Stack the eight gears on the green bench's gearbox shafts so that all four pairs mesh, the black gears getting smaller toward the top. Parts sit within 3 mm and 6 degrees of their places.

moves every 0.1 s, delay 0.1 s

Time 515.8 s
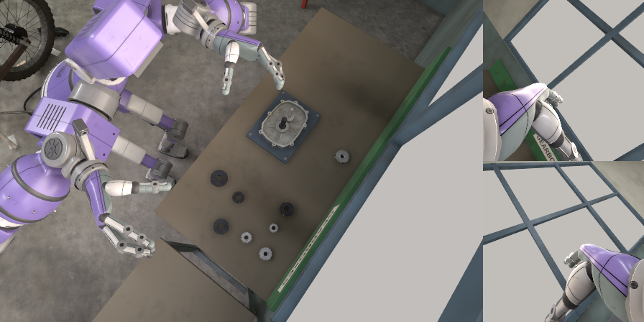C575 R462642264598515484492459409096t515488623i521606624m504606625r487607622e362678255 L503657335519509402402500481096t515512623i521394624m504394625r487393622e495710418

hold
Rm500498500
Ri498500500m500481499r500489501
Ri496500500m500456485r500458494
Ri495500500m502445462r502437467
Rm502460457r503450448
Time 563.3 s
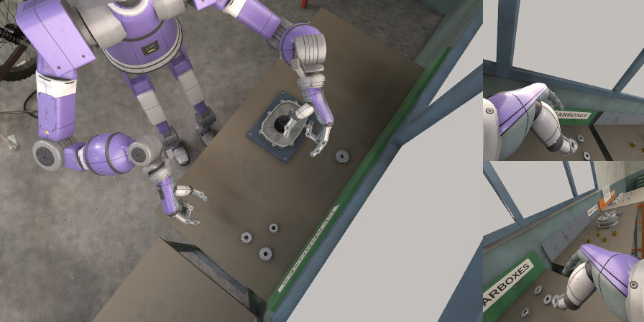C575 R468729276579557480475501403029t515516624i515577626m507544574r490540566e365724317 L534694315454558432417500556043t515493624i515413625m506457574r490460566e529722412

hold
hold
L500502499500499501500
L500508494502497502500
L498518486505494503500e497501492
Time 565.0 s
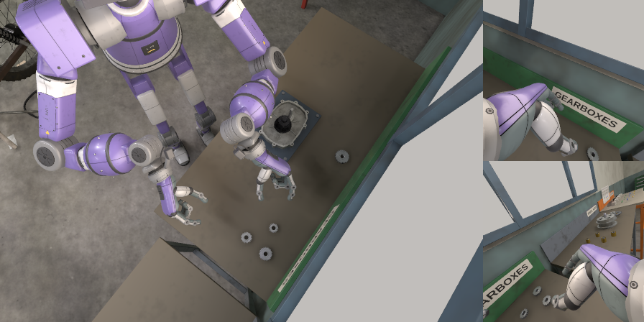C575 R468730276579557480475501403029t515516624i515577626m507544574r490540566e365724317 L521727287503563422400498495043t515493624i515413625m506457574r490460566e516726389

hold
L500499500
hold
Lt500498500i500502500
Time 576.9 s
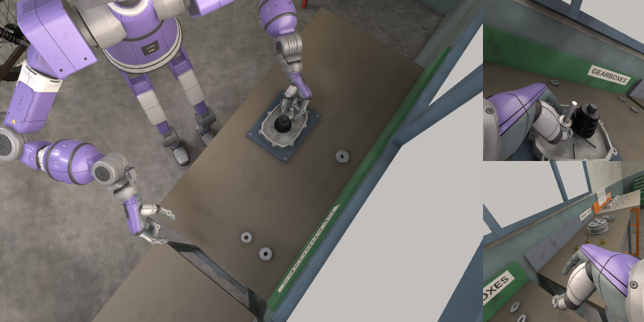C575 R447730264579557480475500403029t515516624i515577626m507544574r490540566e343712319 L537758362462561430412500548014t516472624i515432626m507456566r490458559e505716476

Lt500505500i500494500m500500501r500500501
Li500496499m500502504r500501504
Lm500500505r500501505
Lm500500506r500501505
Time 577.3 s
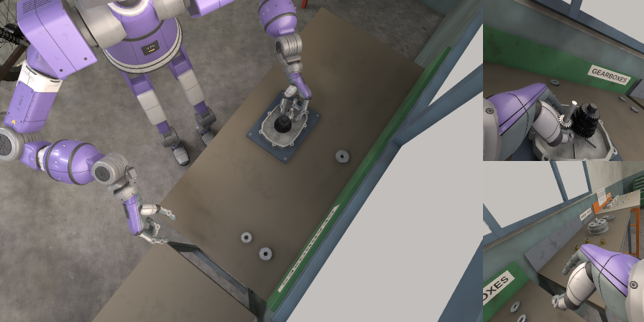C575 R447730264579557480475500403029t515516624i515577626m507544574r490540566e343712319 L537758362462561430412500548020t515477624i515428625m507457570r490459562e505716476

L502494502r500501503
L503485505t499501500i500501500r500501502
L506475509m499500501
L507468512t500503500i500499500e507472514
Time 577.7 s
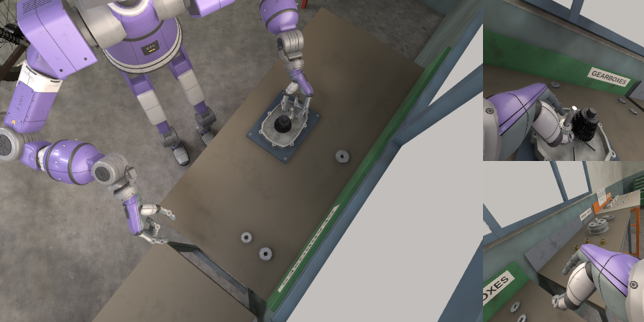C575 R447730264579557480475500403029t515516624i515577626m507544574r490540566e343712319 L538752365462561430412500547021t515478624i515428625m506456573r490460566e506711478

L503465502t500508500i500493500m500500501e506483507
L495467486e504504495
L488478470e506523480
L482490458500499500500e509534468
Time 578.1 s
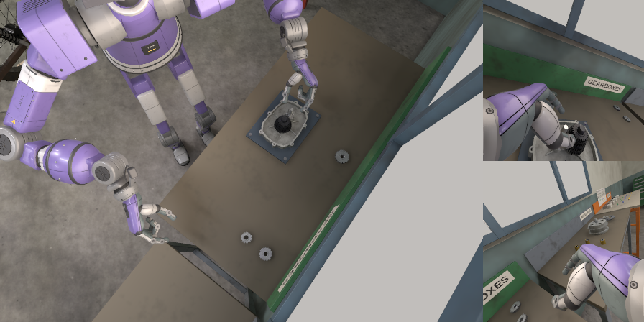C575 R447730264579557480475500403029t515516624i515577626m507544574r490540566e343712319 L537740362462561430412500548030t515485624i515422625m506456574r490460566e508708479

L480497452e509538458
L479498451499499500500e506538453
L479499451
L480500453500499500500
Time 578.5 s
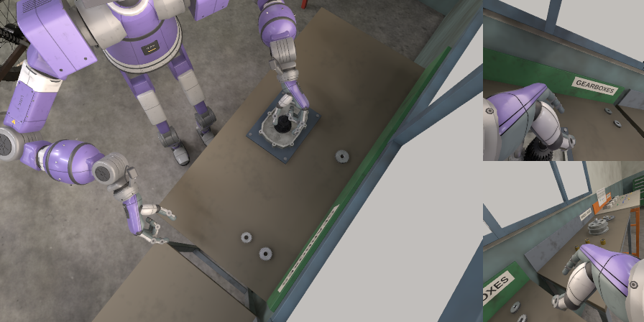C575 R447730264579558480475500403029t515516624i515577626m507544574r490540566e344712319 L528738339463561430411500546032t515486624i515421625m506456574r490460566e512727457

L479499452
L478499452
L479501453
L479503452500499500500
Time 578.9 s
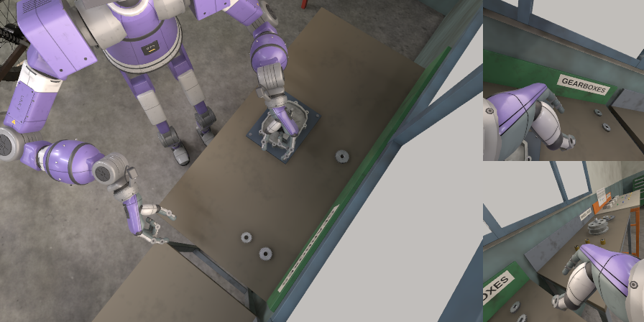C575 R447730264579558479475500403029t515516624i515577626m507544574r490540566e344712319 L520738320464561429411500546032t515486624i515421625m506456574r490460566e511737439

L479507453
L479511455
L479515455
L480517456500499500500e480504462
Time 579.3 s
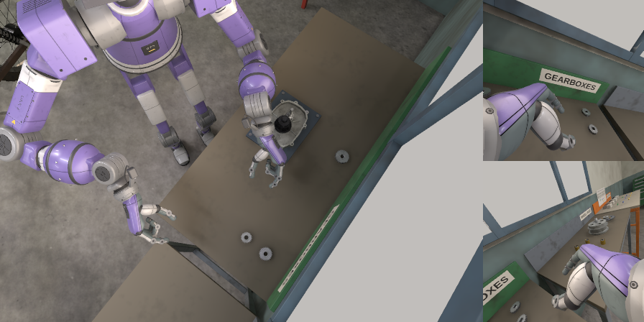C575 R447730264579558479475500403029t515516624i515577626m507544574r490540566e344712319 L512742299464561429411499545032t515486624i515421625m506456574r490460566e504743416

L481520456e480501463
L482521456499499500500e488496465
L486524460e501489470
L493528464e510485473
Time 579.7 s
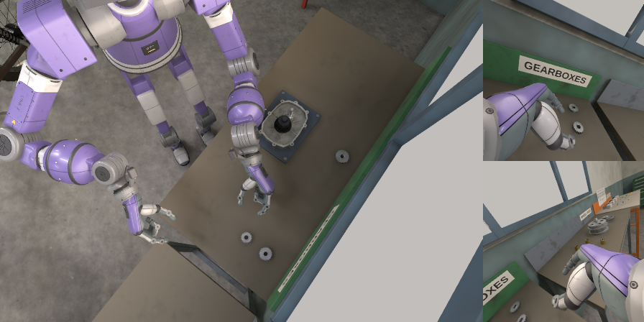C575 R447730264579557480475500403029t515516624i515577626m507544574r490540566e344712319 L503751280465561429410500544032t515486624i515421625m506456574r490460566e497743400

L501524475500499500500e508488480
L504517487e502495489
L504510494
L502506497
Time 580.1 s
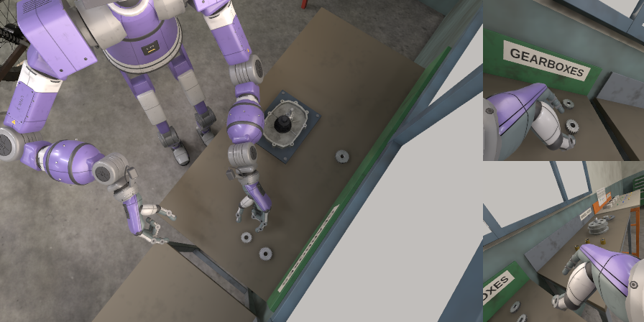C575 R447730264579557480475501403029t515516624i515577626m507544574r490540566e344712319 L503760270465561429410500544032t515486624i515421625m506456574r490460566e499738390

L501503499
hold
hold
L501500500
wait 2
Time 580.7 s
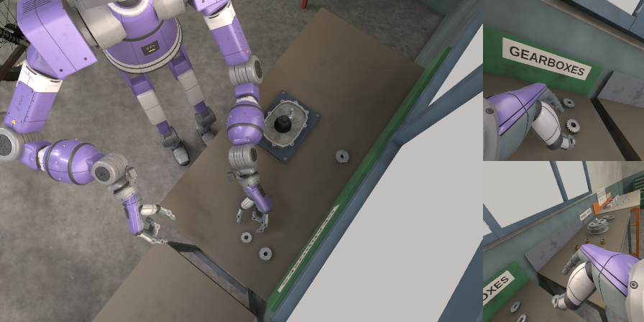C575 R447730264579557480475500403029t515516624i515577626m507544574r490540566e343712319 L504760270465561429410500544032t515486624i515421625m506456574r490460566e499738390

hold
L499505493
L499510486t500497500i500503500
L498511485t500495500i500504500
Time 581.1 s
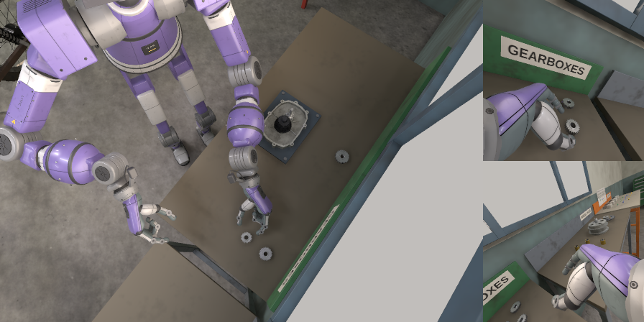C575 R447730264579557480475500403029t515516624i515577626m507544574r490540566e343712319 L504763266465561429410500544031t515485624i515422625m506456574r490460566e498737387

L497509487t500498500i500502500
L496507490t500497500i500503500
L496505492
L498505495t500496500i500504500
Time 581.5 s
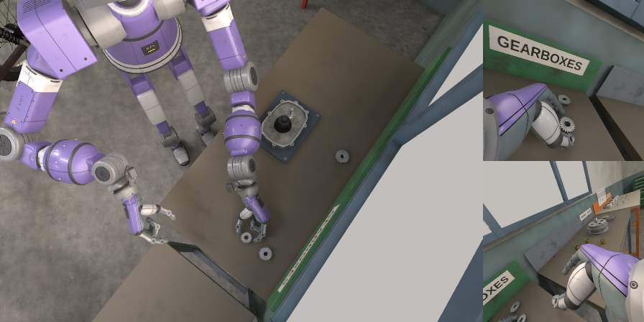C575 R447730264579557480475500403029t515516624i515577626m507544574r490540566e343712319 L502766262465561429410500544025t515481624i515426625m506456574r490460566e494736382

L500504498t500496500i500504500
L501503500i500504500
Lt500496500i500504500
Li500504500
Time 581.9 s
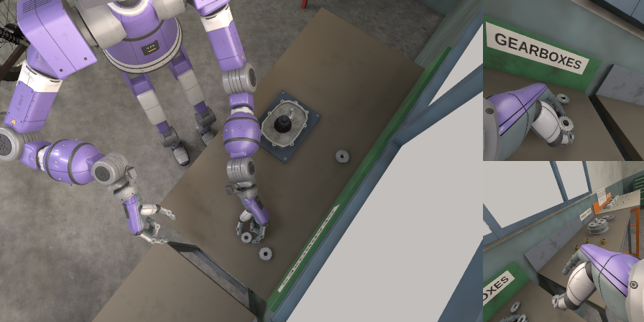C575 R447730264579557480475500403029t515516624i515577626m507544574r490540566e343712319 L502767261465560428410500544020t516478624i515429625m506456574r490460566e494735381

Lt499496500i500504500
Lt499496500i500504500
Lt499501500i500505500
Lt499497499i500503499
Lt500493498i501507498m500500498r500500498
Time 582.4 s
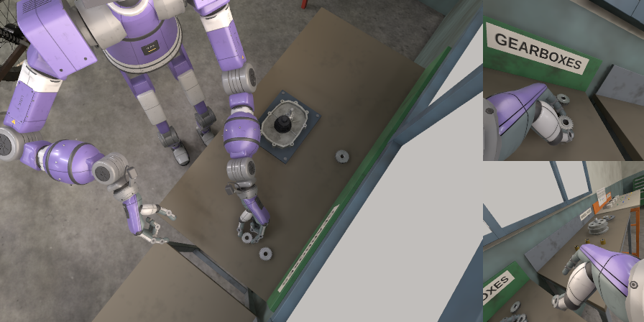C575 R447730264579557480475500403029t515516624i515577626m507544574r490540566e343712319 L502766261465560428410500543017t516476625i515432626m506456574r490460566e494735381

Lt500487497i501510497m500500497r500500497
L499501501m500500497r500500497
L500498501t500489498m500500497r500500497
L500491501t500491498i501509498m500500497r500500497
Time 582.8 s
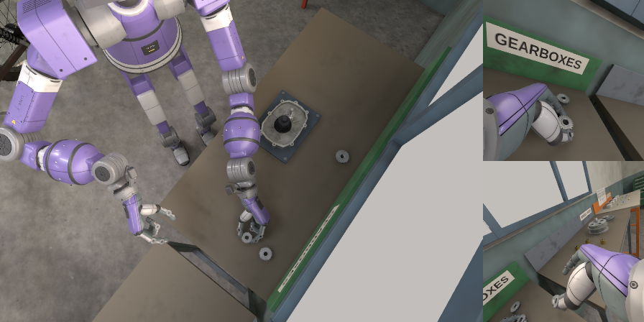C575 R447730264579557480475500403029t515516624i515577626m507544574r490540566e343712319 L502767261465560428410500544015t516474624i516433625m507456572r490460563e494735381

L501482503t500495499i500505499m500500497r500500497
L504475511500499500500t500496499i500504499m500500497r500499498e512501511
L508472521500498500500m500500497e516504519
L511471532500497500500t501495499i501505499r500499499e517507527
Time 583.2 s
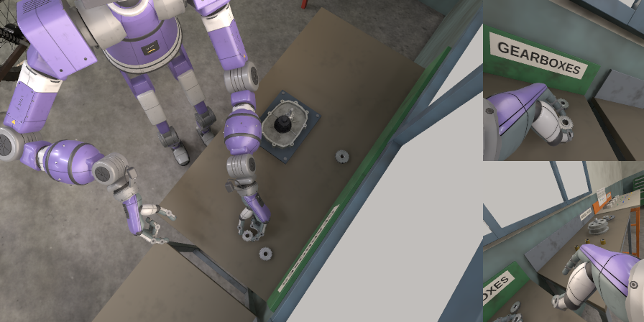C575 R447730264579557480475500403029t515516624i515577626m507544574r490540566e343712319 L503758265466561428409500542016t515475624i515432625m507456567r490459559e498736386

L514471539500496500500t501494499i501506499r500499499e517507532
L515472542500496500500t501492499i501507499m500499499
L515474542500496500500t501491498i501508498m500499498r500499498
L516477543500496500500t501491498i501510498
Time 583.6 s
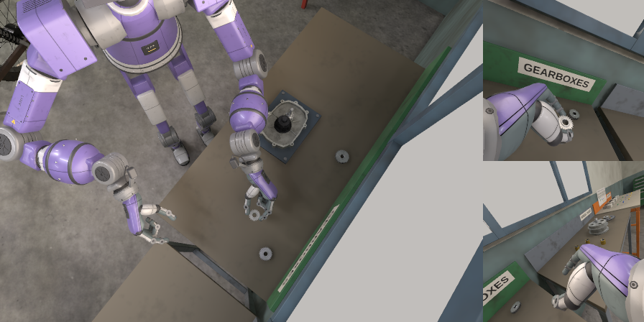C575 R447730264579557480475500403029t515516624i515577626m507544574r490540566e343712319 L508747279470561427407500538016t515475624i515432625m507456566r490458558e503738397

L516480545500496500500t501490498i502511497m500500498r500499498
L517484547500496500500e516498540
L517489547500496500500e516496543
L518495548500496501500e513495547
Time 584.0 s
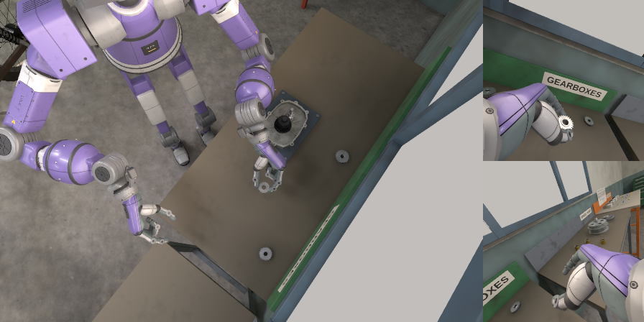C575 R447730264579557480475500403029t515516624i515577626m507544574r490540566e343712319 L515739299475561425405500532015t515475624i516433625m507455563r490457556e509739413

L518499549500496501500
L518500549500496500500
L518501549500496500500
L518503550500496500500
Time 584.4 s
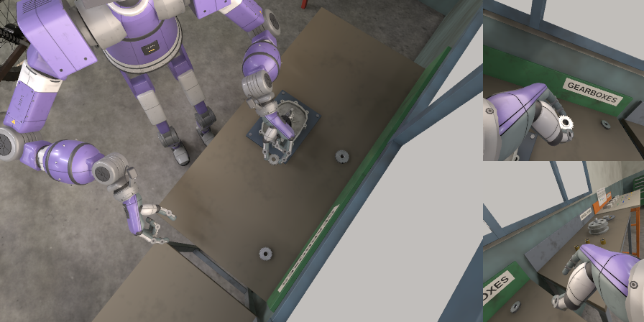C575 R447730264579557480475501403029t515516624i515577626m507544574r490540566e343712319 L523737323480561423403500525015t515475624i516433625m507455563r490457556e513734440

L518504549500496500500e501476555
L518504549500496500500e497472555
L517504547500496500500e490473551
L516504547500496500500e484474547
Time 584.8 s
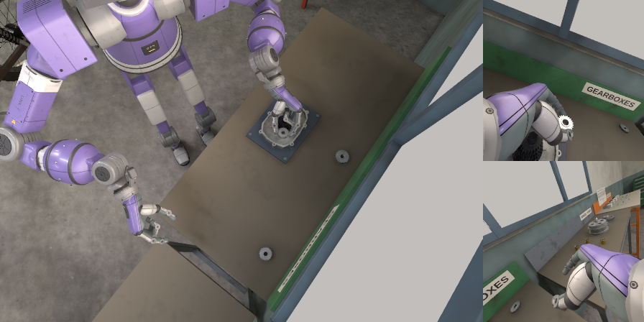C575 R447730264579557480475500403029t515516624i515577626m507544574r490540566e343712319 L531739345484561422402499520015t515475624i516433625m507455563r490457556e511723464

L515505542500496500500e481477540
L511504531500497500500
L508503521t502489498i501509498
L504502510501499499500
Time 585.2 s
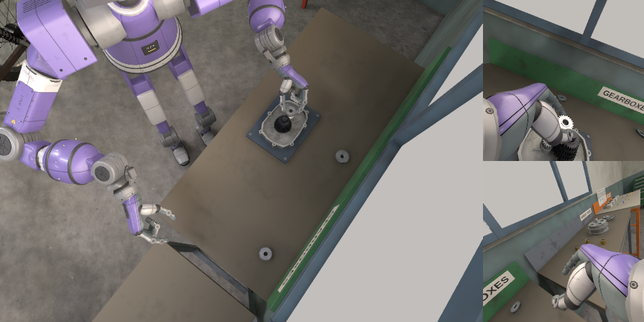C575 R447730264579557480475500403029t515516624i515577626m507544574r490540566e343712319 L536740361487560421401499515015t515475624i516433625m507455563r490457556e504715477

Lt502491498i500508498
L500500500500499500500t501495499i500505499
Lt500496499i500504499m500500502r500501501
Lr500501502
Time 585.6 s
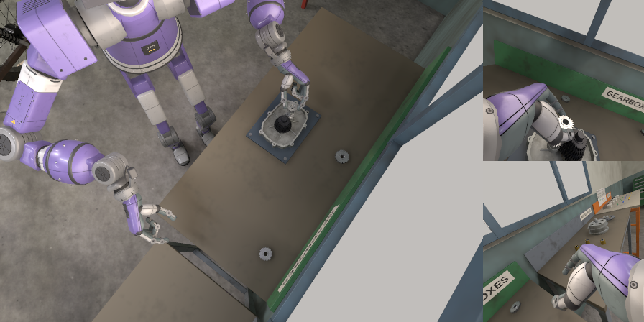C575 R447730264579557480475500403029t515516624i515577626m507544574r490540566e343712319 L537741362488561422401500514016t516475624i515432625m507455563r490457556e503715478

L499504499m500500503r500501503
L498509499
L499511499
L500511500
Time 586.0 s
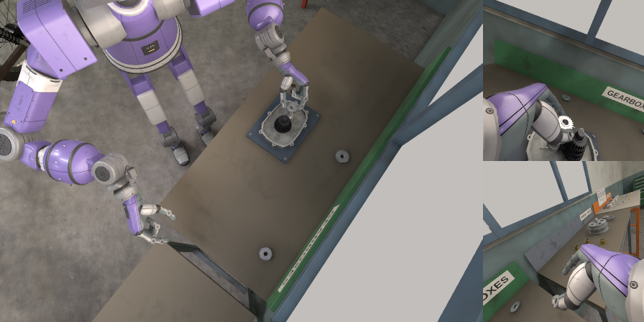C575 R447730264579557480475500403029t515516624i515577626m507544574r490540566e343712319 L536743362489561421401500514016t516475624i515432625m507455566r490458559e502717477

L499517501i501507499
L499521500i501506499
L499521499
L499518500i501505499
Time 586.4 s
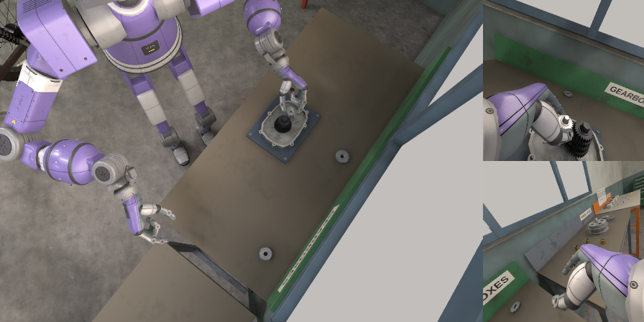C575 R447730264579557480475500403029t515516624i515577626m507544574r490540566e343712319 L536750362489561422401500514016t516474624i515431625m507455566r490458559e499720476

L499512500t500499500i500502500e498502499
Lt500501500i500499500e501499500
Lt500502500i500499500
Lt500502500i500498500
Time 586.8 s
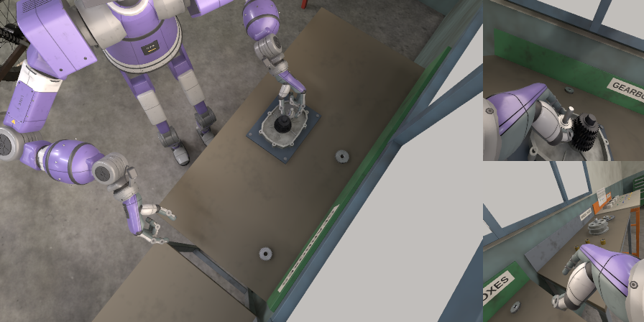C575 R447730264579557480475500403029t515516624i515577626m507544574r490540566e343712319 L536755362489561421401500514017t516475624i515430626m507455566r490458559e497721476

Lt500503500i500498500
L500500500t500505500i500496500m500500501r500500501
Lm500501504r500501504
Lm500501505r500501505
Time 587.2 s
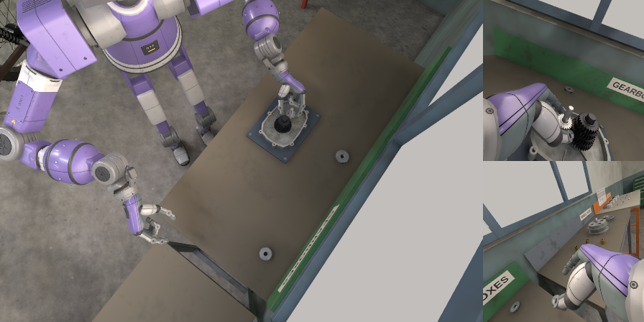C575 R447730264579557480475500403029t515516624i515577626m507544574r490540566e343712319 L536755362489561421401500514023t515479624i515426626m507455567r490458560e497722476

L500499500m500501505r500501505
L501492503m500500504
L502482508
L502473513r500500501
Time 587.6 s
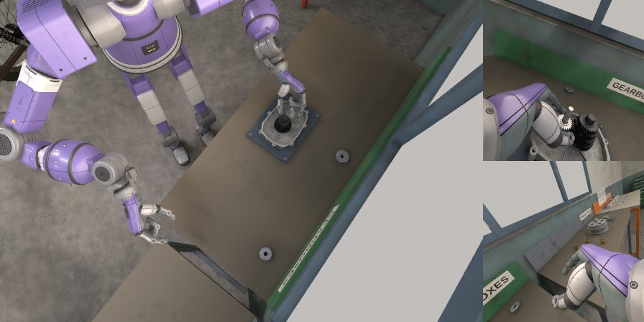C575 R447730264579557480475500403029t515516624i515577626m507544574r490540566e343712319 L536752363489561421401500514025t515480624i515425626m507457573r490460565e498719478

L502467514t500503501i500499500
L498471494500501500500t500508501i500493500e518487499
L492480468500502500500t500508500e530507476
L489489452500502500500e533522459
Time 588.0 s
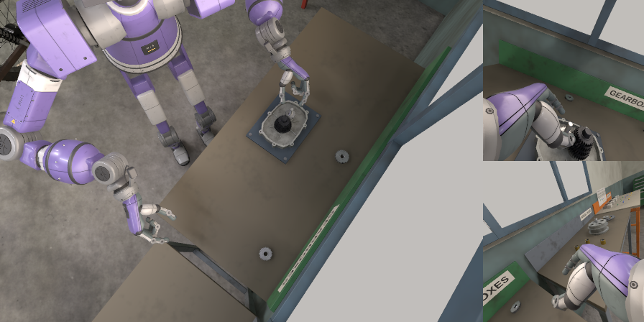C575 R447730264579557480475500403029t515516624i515577626m507544574r490540566e343712319 L536740363488561422401500515032t515485625i515421626m507456574r490460566e506714476

L489495448500502500500e528527450
L488499447e521530445
L488499447499502500500
L488499448
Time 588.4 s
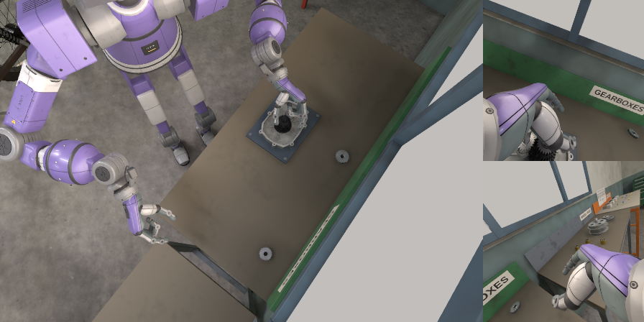C575 R447730264579558479475500403030t515516624i515577626m507544574r490540566e344712319 L531738340486561422402500517037t515489624i515418626m507456574r490460566e515727453

L488498448500502500500
L487498447500503500500
L487499448e495514445
L487501447499502500500e493510445
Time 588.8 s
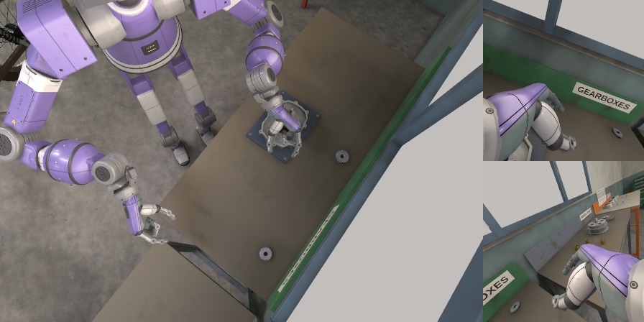C575 R447730264579558479475500403029t515516624i515577626m507544574r490540566e344712319 L527738320484561422402500520037t515489624i515418626m507456574r490460566e515735434

L488503447499502500500e490507448
L488507449500502500500e487504452
L488510450500502500500e485501455
L488515450e483499457
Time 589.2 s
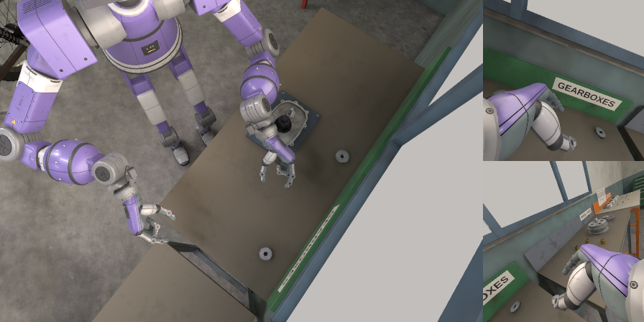C575 R447730264579557479475500403029t515516624i515577626m507544574r490540566e344712319 L521740295481561423403500523037t515489624i515418626m507456574r490460566e510738406

L489519451499501500500
L489521452499502500500
L490523453
L495526457500501500500
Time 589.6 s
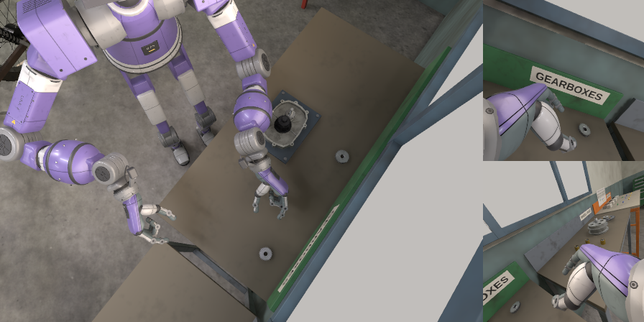C575 R447730264579557479475500403029t515516624i515577626m507544574r490540566e344712319 L516748273479560423404500526037t515489624i515418626m507456574r490460566e502735388

L500529462
L505525474
L506519486
L504511495
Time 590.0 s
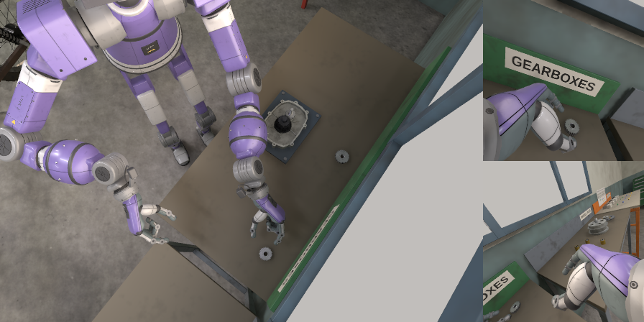C575 R447730264579557480475500403029t515516624i515577626m507544574r490540566e344712319 L517758258478561423404500527037t515489624i515418626m507456574r490460566e497731377

L502505499
hold
hold
L501506494
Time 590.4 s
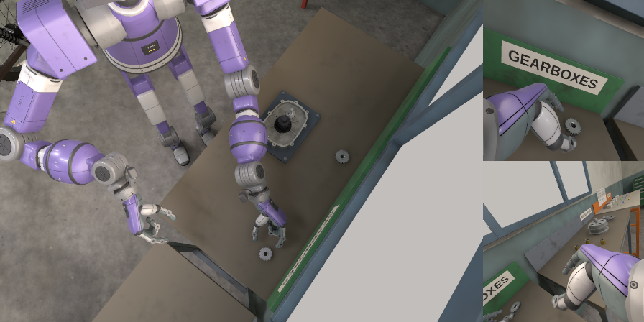C575 R447730264579557480475500403029t515516624i515577626m507544574r490540566e343712319 L517760258479560423404500527037t515489624i515418626m507456574r490460566e496730376

L501511487t500497500i500502500
L500510486t500495500i500503500
L499508488t500490499i500508499m500500498r500500498
L499507490t500498500i500502500m499500500r500501500e497487486
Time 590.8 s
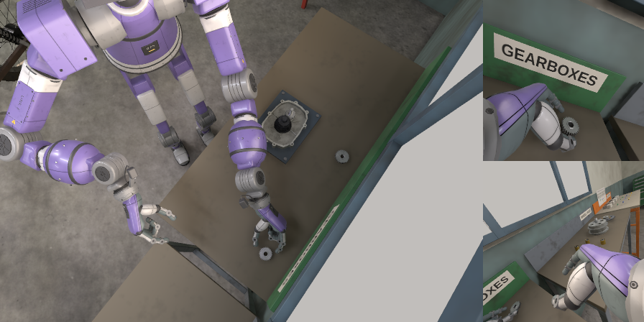C575 R447730264579557480475500403029t515516624i515577626m507544574r490540566e343712319 L518764253478560423404500527032t515486624i515420626m507456574r490460566e493726369

L498506491t500499500i500502500r500500501e499487488
L499505495t500498500i500505500r500500501e499492492
L500504499i500505500m500500501e500496497
L500502500t500496500i500505500
